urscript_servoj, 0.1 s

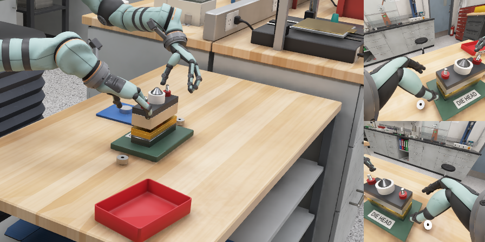R joints 44 35 -34 77 71 -54 55, 610 -129 127, 0 57 -82, 100 0 0, 65, tips 13 -1 104, 18 75 108, 3 79 105. L joints 42 23 -23 76 62 -63 55, 611 86 129, 0 -58 -82, -100 1 0, 67, tips 13 -1 105, 17 -82 106, 4 -79 106. Torso joints 309. Base. Camera 1242 -1230 619, -39 84 -38, 89 45 8
servoj([0.7721, 0.6127, -0.5948, 1.3443, 1.2332, -0.9412, 0.9639]) # right
rq_move(48) # right
set_thumb([0.013, -0.001, 0.104]) # right
set_index([0.018, 0.075, 0.108]) # right
set_middle([0.003, 0.079, 0.105]) # right
servoj([0.7416, 0.3986, -0.4093, 1.3203, 1.0844, -1.0980, 0.9530]) # left
rq_move(42) # left
set_thumb([0.013, -0.001, 0.105]) # left
set_index([0.017, -0.082, 0.106]) # left
set_middle([0.004, -0.079, 0.106]) # left
set_torso([0.309])
set_base([0.000, 0.000, 0.0000])

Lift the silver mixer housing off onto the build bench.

servoj([0.7857, 0.5913, -0.6037, 1.3588, 1.1962, -0.9560, 1.0152]) # right
rq_move(45) # right
set_index([0.018, 0.075, 0.106]) # right
servoj([0.7588, 0.3760, -0.4202, 1.3232, 1.0577, -1.1124, 0.9926]) # left
rq_move(39) # left
set_thumb([0.013, 0.001, 0.105]) # left
set_index([0.017, -0.083, 0.106]) # left
set_middle([0.004, -0.080, 0.106]) # left
set_base([0.000, 0.000, 0.0003])
